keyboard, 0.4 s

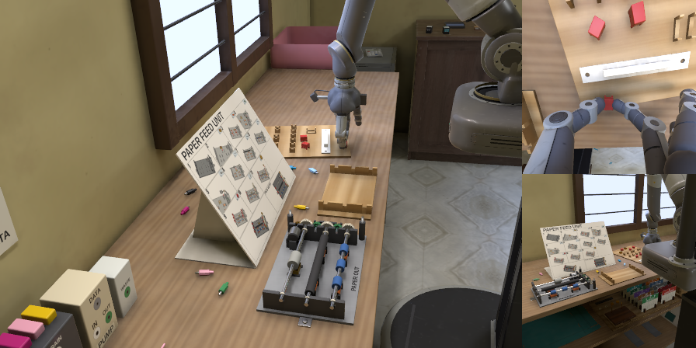R 221 647 1445, 0 100 4, 30 -4 95, 11, tips 0 -19 175, 30 119 162, 0 15 178, -30 119 161. Base. Camera 686, -3 46 89, 100 6 0

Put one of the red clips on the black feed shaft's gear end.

> d1 r27 x11 thumb 0 1 0 index 0 -10 6 middle 0 -1 0 ring 0 -10 6
